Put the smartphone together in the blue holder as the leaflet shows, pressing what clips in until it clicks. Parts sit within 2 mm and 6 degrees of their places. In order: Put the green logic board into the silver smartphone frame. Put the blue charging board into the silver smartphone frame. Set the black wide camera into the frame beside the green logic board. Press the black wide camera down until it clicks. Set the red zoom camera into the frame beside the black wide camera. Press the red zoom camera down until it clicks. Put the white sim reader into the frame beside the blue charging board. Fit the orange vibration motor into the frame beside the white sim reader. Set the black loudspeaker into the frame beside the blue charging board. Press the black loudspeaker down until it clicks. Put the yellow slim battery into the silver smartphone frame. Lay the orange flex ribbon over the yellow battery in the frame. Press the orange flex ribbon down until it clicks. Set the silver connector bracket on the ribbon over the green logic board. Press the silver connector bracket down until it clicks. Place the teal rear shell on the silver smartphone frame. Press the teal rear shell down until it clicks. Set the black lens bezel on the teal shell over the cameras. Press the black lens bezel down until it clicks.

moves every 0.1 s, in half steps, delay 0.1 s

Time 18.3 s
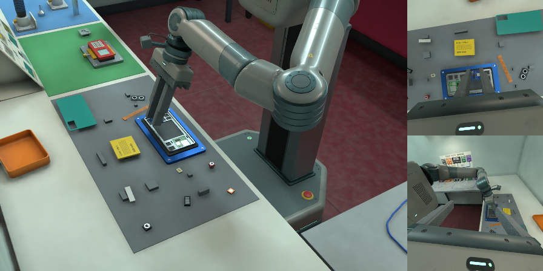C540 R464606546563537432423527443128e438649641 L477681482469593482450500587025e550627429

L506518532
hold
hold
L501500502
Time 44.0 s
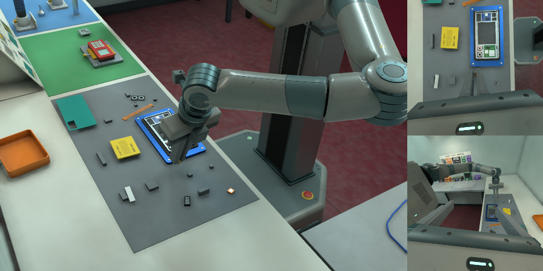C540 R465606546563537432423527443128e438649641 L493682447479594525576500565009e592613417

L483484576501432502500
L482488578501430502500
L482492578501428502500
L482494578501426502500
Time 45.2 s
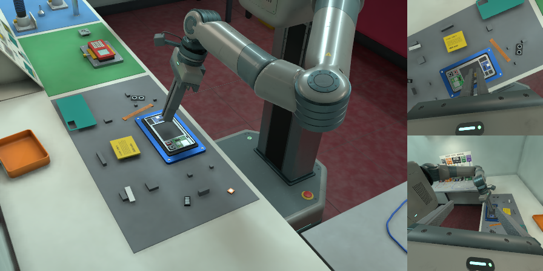C540 R464606546563537432423527443128e438649641 L485680483469594489468500595009e557625426

L496518534498468501500
L500514517
L502510506500494500500
hold
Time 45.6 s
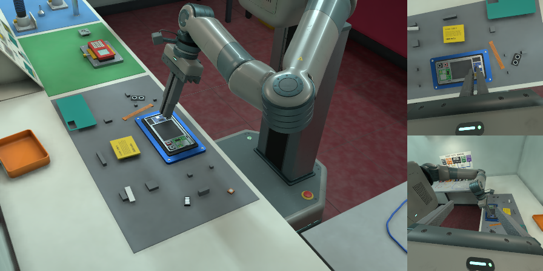C540 R464606546563537432423527443128e438649641 L484683489471594483451501587009e550629430

hold
hold
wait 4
L501502502
L501508502
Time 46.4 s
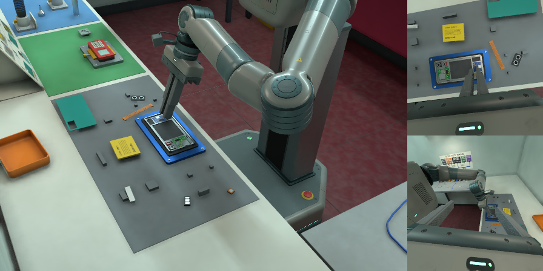C540 R464606546563537432423527443128e438649641 L484684489472594484451500587009e550629430

L503512501
L503514501
hold
hold
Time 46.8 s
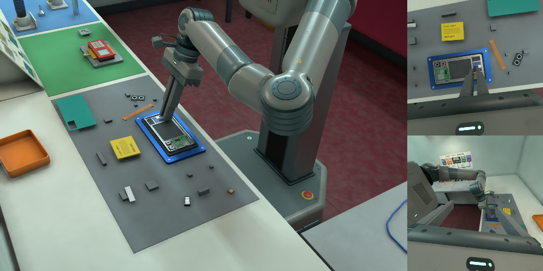C540 R464606546563537432423527443128e438649641 L484686489472594484451500587009e551631430

hold
hold
L503500501501500502506
hold
hold
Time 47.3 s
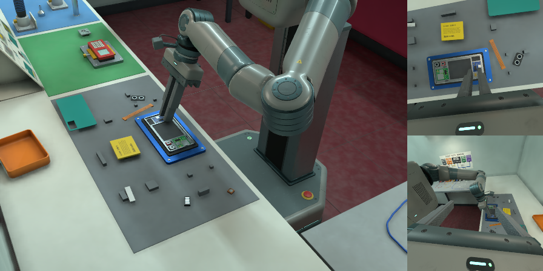C540 R464606546563537432423527443128e438649641 L484686489471594484451500587015e551631430

hold
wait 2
L503488501
L505476496
L517464474500496500500
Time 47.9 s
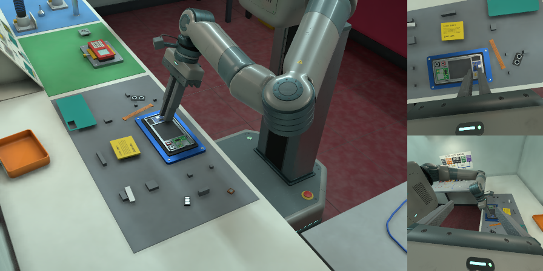C540 R464606546563537432423527443128e438649641 L485685489471594484451500587015e551630430

L536458445500490500506
L555464413500484500500e590456457
L567472389500482500500
L575480377500480500500
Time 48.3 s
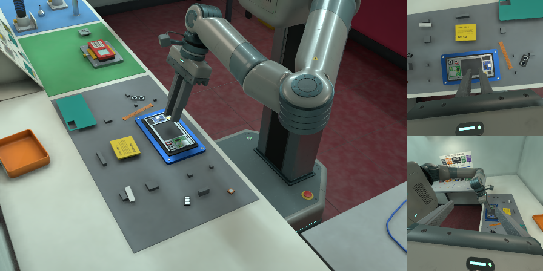C540 R464606546563537432423527443128e438649641 L491679477472594482445500583021e563624424

L580486373499480498500
L580492373499480498500
L580496373499480498500
L579500371500478500500e645454491
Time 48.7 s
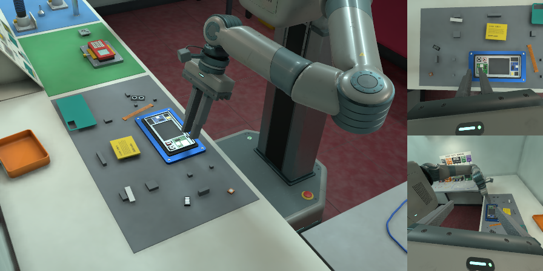C540 R465606546563537432423527443128e438649641 L504678456475595479436500577021e588618418

L582504372500478500500
L580508373500478500500
L578512378500480500500
L567520393500484500500
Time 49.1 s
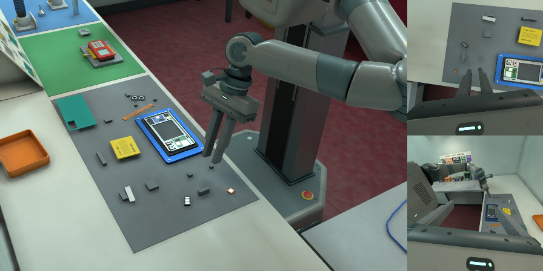C540 R465606546563537432423527443128e438649641 L517679435478595477427499568021e611611419

L554526415498486501500
L533526448
L516518476
L506510493
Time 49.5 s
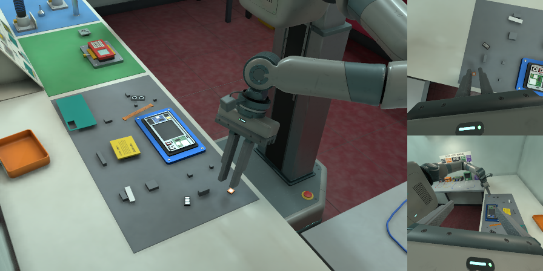C540 R465606546563537432423527443128e438649641 L524683424479595475423499564021e620608421

hold
hold
hold
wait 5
L501512502500502500500
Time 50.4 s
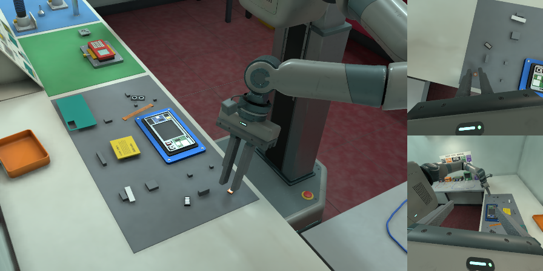C540 R465606546563537432423527443128e438649641 L524684424479594475423500564021e620609421

L501526502
L503530501
L501522502
hold
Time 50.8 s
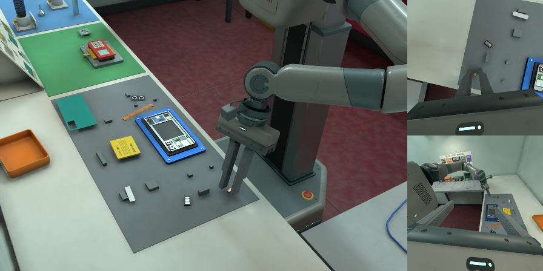C540 R465606546563537432423527443128e438649641 L524688424479595475424500565021e620610421

L501502502
hold
L501498502500500500489
hold
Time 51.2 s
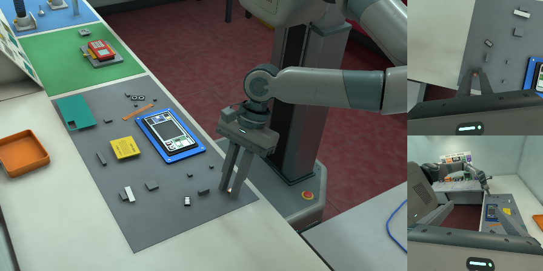C540 R465606546563537432423527443128e438649641 L524689424479595475424500565012e620610421

hold
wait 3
L501476502
L500454504500502500500
L486444525500504500500
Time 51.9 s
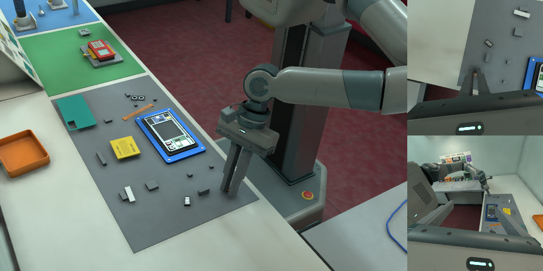C540 R465606546563537432423527443128e438649641 L524688424479595475424500565012e620609421

L472448552500508500500
L453460582500512500500e432514487
L439470600499514498500e404522483
L434480613499516498500
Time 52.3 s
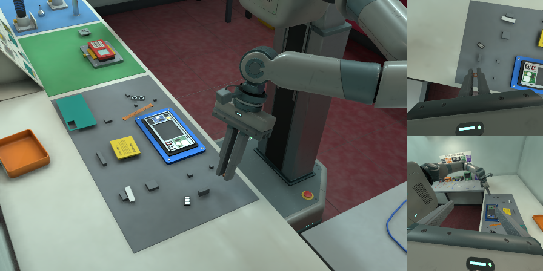C540 R465606546563537432423527443128e438648641 L519680432478595477427499568012e612611419

L430484619500518500500
L430488619500518500500
L430492619500518500500
L430496621500518500500e356538513
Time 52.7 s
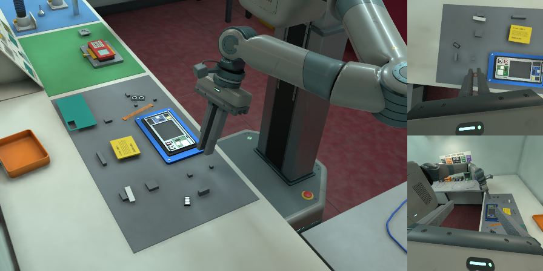C540 R464606546563537432423527443128e438649641 L507678451476595479434500575012e591617418

L430500621500518500500e355534520
L430502621500516500500e355530526
L430504621500516500500
L431508618501516502500
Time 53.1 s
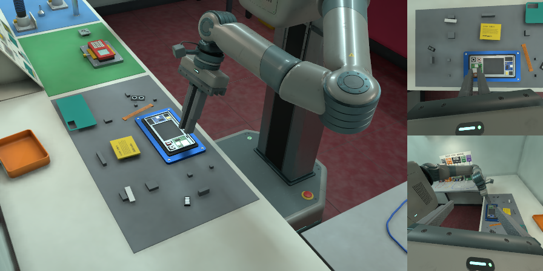C540 R464606546563537432423527443128e438649641 L495678470474595481441500581012e567622422

L434514615501518502500
L443522599501516502500
L458526577500512500500
L474524547
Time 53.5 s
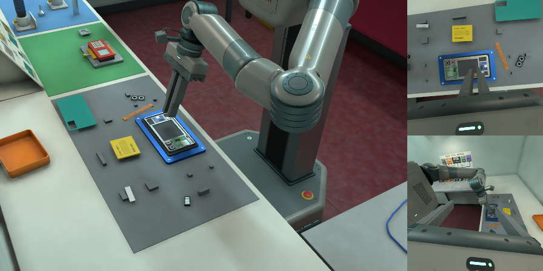C540 R464606546563537432423527443128e438649641 L485681488472595483449500586012e549628430

L488518524
hold
L501504502
hold
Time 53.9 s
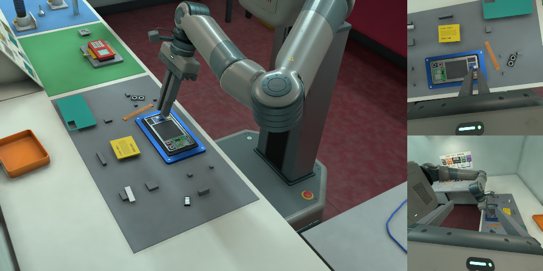C540 R464606546563537432423527443128e438649641 L482684492472595484450500587012e546630432

hold
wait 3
L504498498
hold
hold
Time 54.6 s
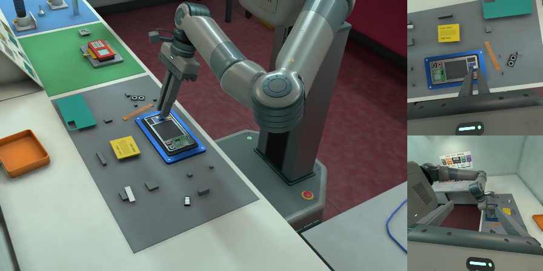C540 R464606546563537432423527443128e438649641 L482684492472595484451500587012e546630432

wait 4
L503500501
L503502501
L503504501
hold
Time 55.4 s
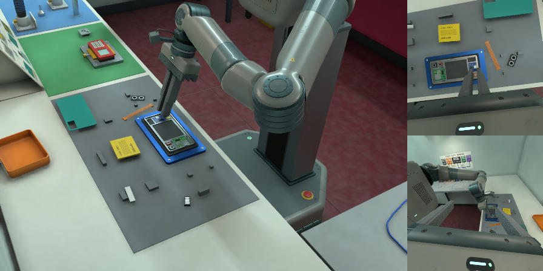C540 R464606546563537432423527443128e438649641 L483684492472595484451500587012e546631432

L502502499
L502500499500500500506
hold
hold
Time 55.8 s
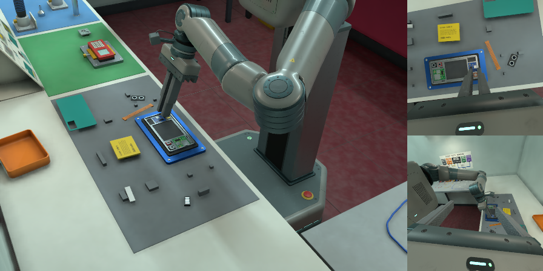C540 R464606546563537432423527443128e438649641 L483685492472595484451500587018e547631432

hold
L503498497500500500482
L504498494
hold
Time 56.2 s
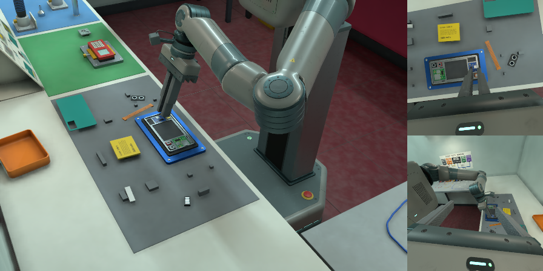C540 R464606546563537432423527443128e438649641 L483685492472595484451500587000e547631432

L503498497
L502500499
L502504499
L502506499
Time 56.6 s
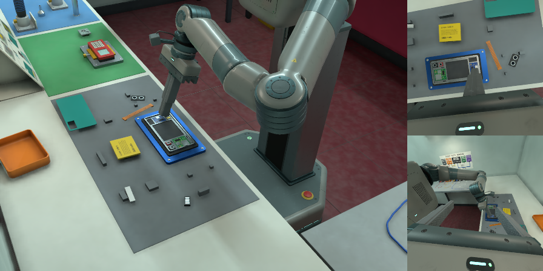C540 R464606546563537432423527443128e438649641 L483685491472595484451500587000e548631431

L502506499
hold
hold
L503500501e497494499
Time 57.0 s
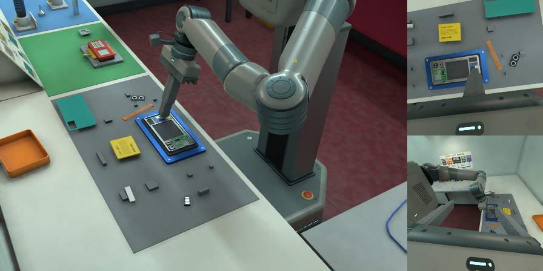C540 R465606546563537432423527443128e438649641 L483685491472595484451500587000e548631431

L502496499
L506494493
L510496487
L510498487
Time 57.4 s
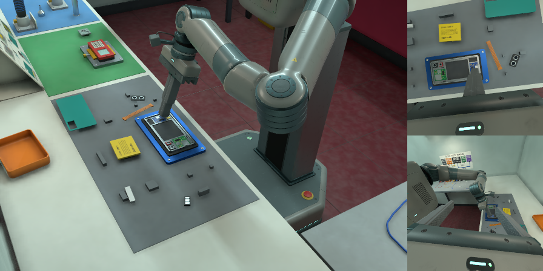C540 R464606546563537432423527443128e438649641 L483685490472595484451500587000e549630431

L508502493
L503504497
L502506499
hold
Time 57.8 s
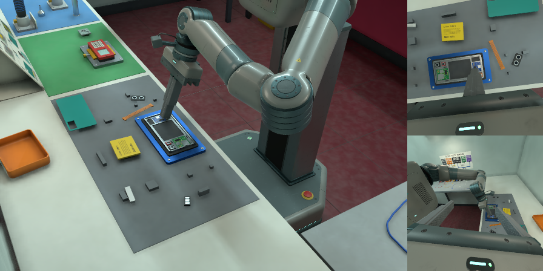C540 R464606546563537432423527443128e438649641 L484685489472595484451500587000e550630430

hold
hold
L503494501
L503486501502502499500
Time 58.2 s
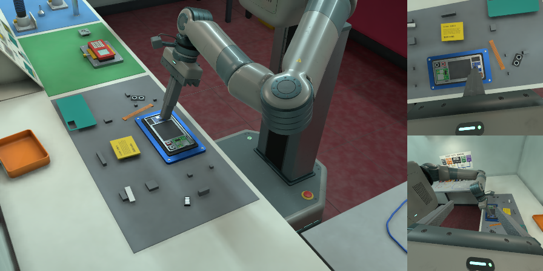C540 R464606546563537432423527443128e438649641 L484685489472595484451500587000e550630430

L500482504504516494500
L498480505506532487500
L497484508507548480500
L497488510509558475500
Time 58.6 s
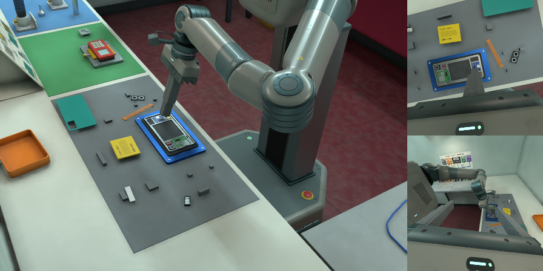C540 R464606546563537432423527443128e438649641 L484683490476597490463501593000e550626429

L496492510508564473500
L496494512506566472500
L499496513503566471500
L499498513499566470500
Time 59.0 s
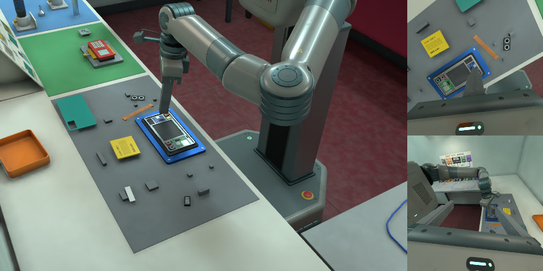C540 R464606546563537432423527443128e438649641 L483682491490600500499500600000e547622429

L501498513496566469500e441474524
L500498511492566471500
L502498510491566471500
L502500510489566472500
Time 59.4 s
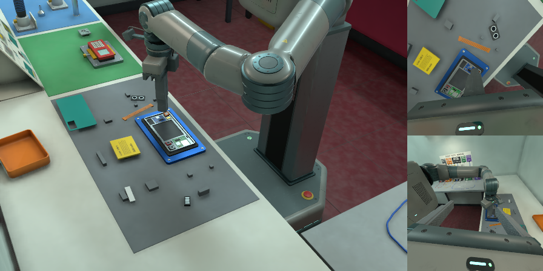C540 R464606546563537432423527443128e438648641 L483682493507600497536500593000e537618434

L505500511485566474500e426458541
L505500511483566474500e421436545
L504500509480566478500e424426546
L503500507479564480500e426426552
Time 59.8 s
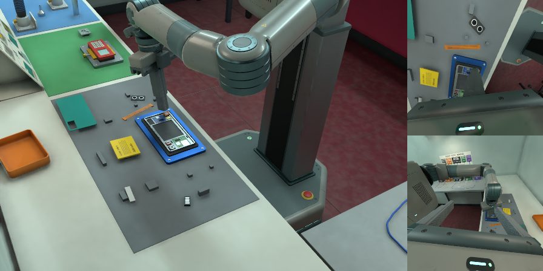C540 R464606546563537432423527443128e438649641 L483683495518597484568500574000e524610440

L504500505481556484500e436432550
L505500502484546487500
L504500500488530492500
hold
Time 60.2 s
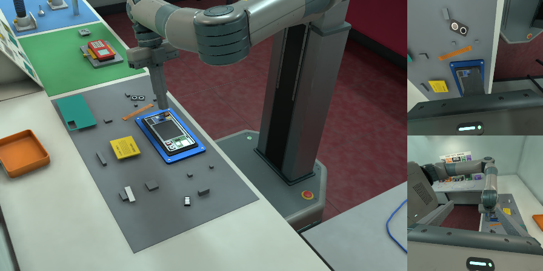C540 R464606546563537432423527443128e438649641 L483683496519593469586500552000e516601447

hold
hold
hold
L506502487
L509504475
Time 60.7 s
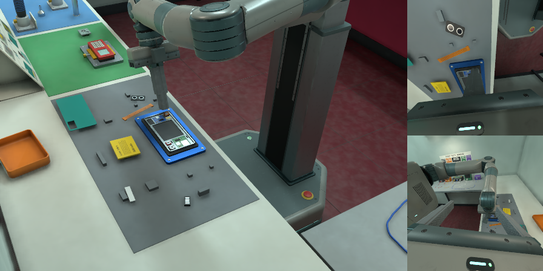C540 R464606546563537432423527443128e438649641 L483683495519593467587500550000e515601448

L509506475
L507506484
L504506494
L504506498
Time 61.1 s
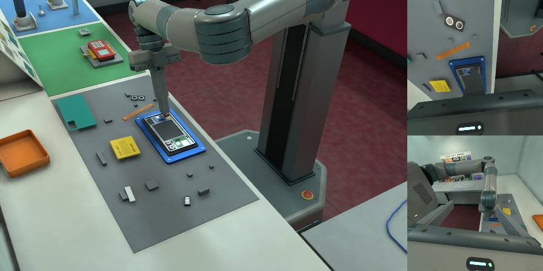C540 R464606546563537432423527443128e438649641 L484684492519593467587500550000e517601446

hold
L504502498
L503500497
hold
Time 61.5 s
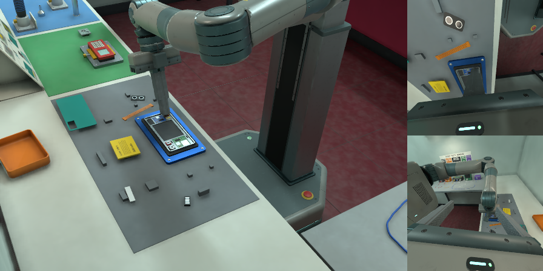C540 R464606546563537432423527443128e438649641 L484685492519593467587500550000e518602446

L505500496
hold
L505496496
L505492496
L503486497
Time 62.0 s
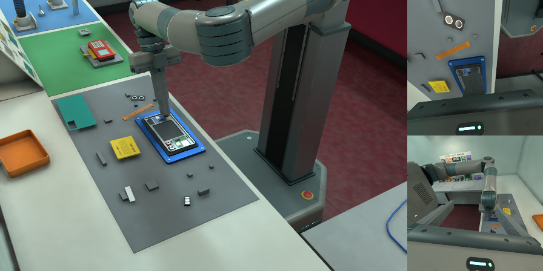C540 R464606546563537432423527443128e438649641 L484685492519593468587500550000e518601445

L502482499503500501500
L500482504516500508500
L499486509534500519500
L499490513550500527500
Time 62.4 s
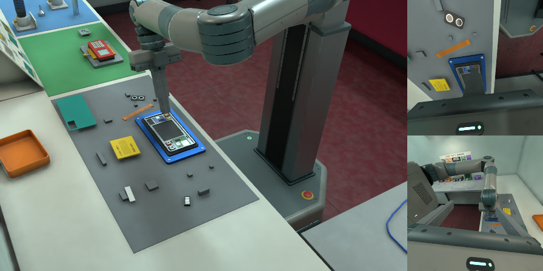C540 R464606546563537432423527443128e438649641 L484683492517594472587500550000e522600441

L499492513559500534500e632524410
L497496514565500538500
L497498514565500538500
L499506513559500534500
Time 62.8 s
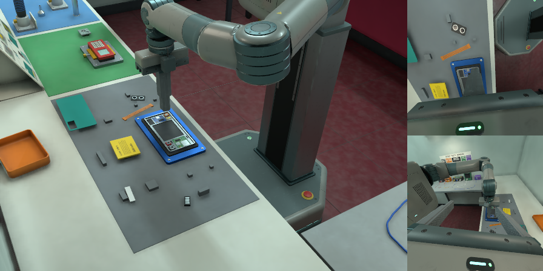C540 R464606546563537432423527443128e438649641 L484682494498600504587500549000e545606427

L497510510548500528500
L499508507531500518500
L499504503
hold
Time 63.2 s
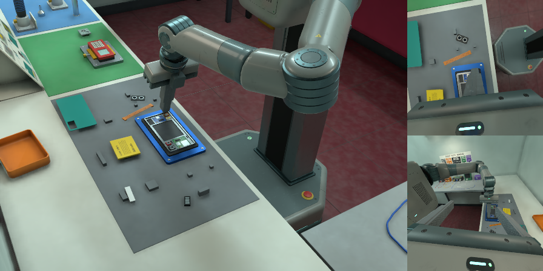C540 R465606546563537432423527443128e438649641 L483683495484595529587500549000e559612422

hold
hold
hold
L499498498
L497500497
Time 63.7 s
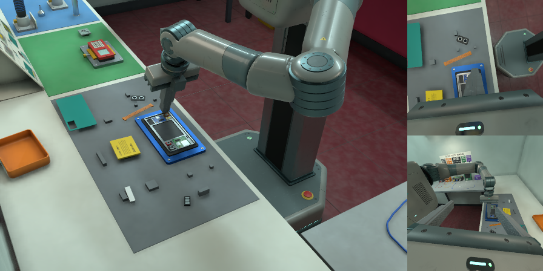C540 R464606546563537432423527443128e438649641 L483683495484594530587500549000e560612422

L495504498
L497510499
L500512500
L503510501
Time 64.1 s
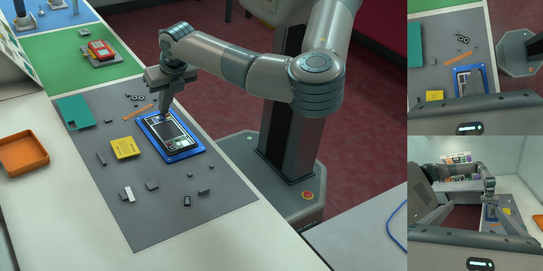C540 R464606546563537432423527443128e438649641 L482685495484594530587499549000e560613422

hold
hold
hold
hold
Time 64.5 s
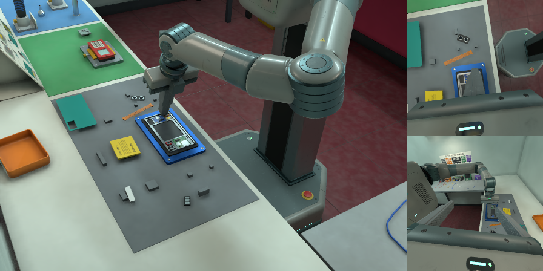C540 R465606546563537432423527443128e438649641 L482685495484594530587500549000e560613422

hold
L503496501
L503490501
L503488501
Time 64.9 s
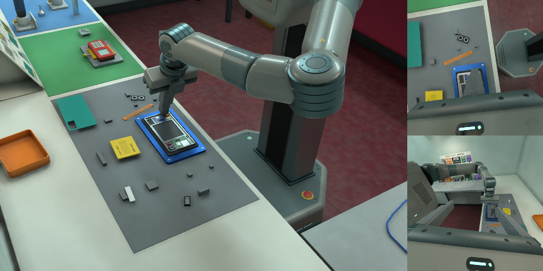C540 R464606546563537432423527443128e438649641 L483685495484594530587499549000e560613422

L503490501501500502527
L505494502
L508496503
hold
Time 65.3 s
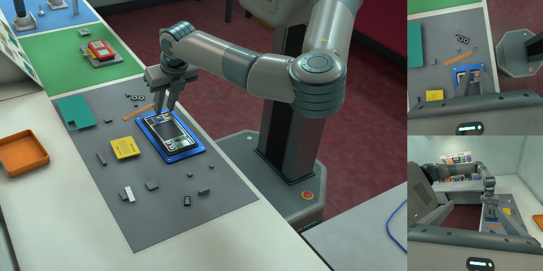C540 R464606546563537432423527443128e438649641 L483684495483594530587500549027e561613422

hold
L504498500
hold
hold
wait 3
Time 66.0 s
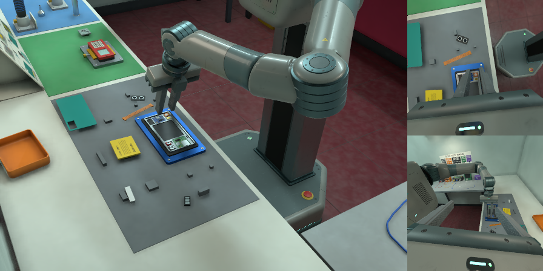C540 R464606546563537432423527443128e438649641 L484684495483594530587500549027e561613422

hold
L500498500500488500473
L498498501500476500500
L497498499500458500500
L497498499500446500500e506500498
L497498497501438502500
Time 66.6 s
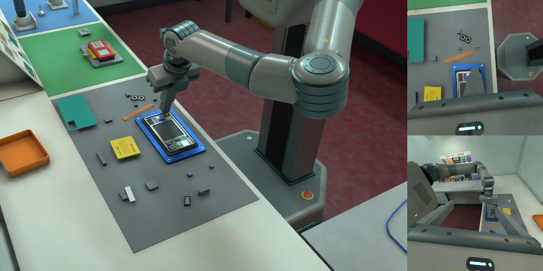C540 R464606546563537432423527443128e438649641 L483684495479594527579500562000e562613422

L497498497501434502500
L498498496501432502500
L498498496501432502500
L498498496501430502500
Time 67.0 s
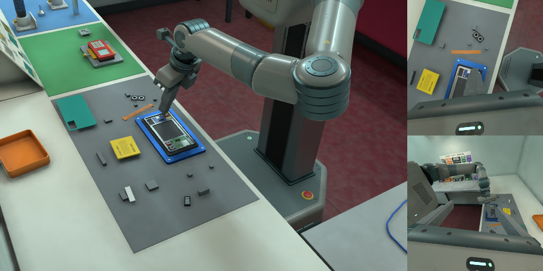C540 R464606546563537432423527443128e438649641 L483684494470594518551500586000e562615422

L498498494501430502500
L498498496501430502500e470518512
L498496496501432502500
L500498496499432503500
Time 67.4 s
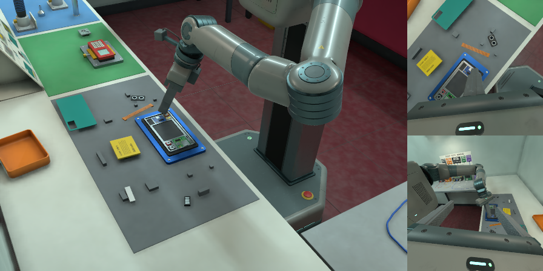C540 R464606546563537432423527443128e438649641 L482684493464593505514500599000e558619424

L502498495499432503500
L502498495499430503500
L502498495499432503500
L502498495498440501500
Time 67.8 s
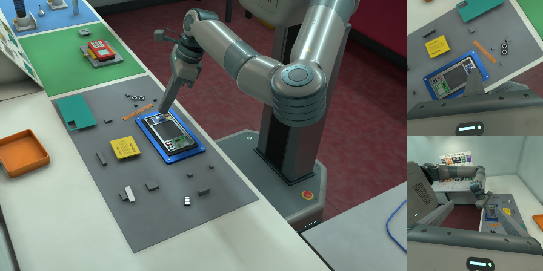C540 R464606546563537432423527443128e438649641 L482683492464593491476500597000e551623428

L503498497498452501500
L504498498500470500500
hold
L503498501500494500500
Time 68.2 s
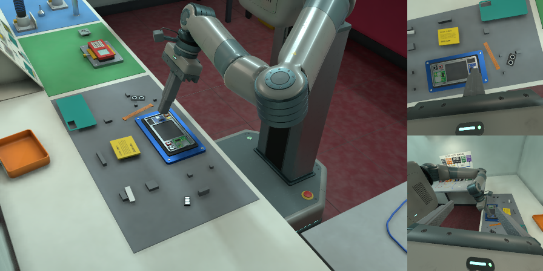C540 R464606546563537432423527443128e438649641 L482683492467593482452500588000e546626430

hold
hold
hold
L511500500
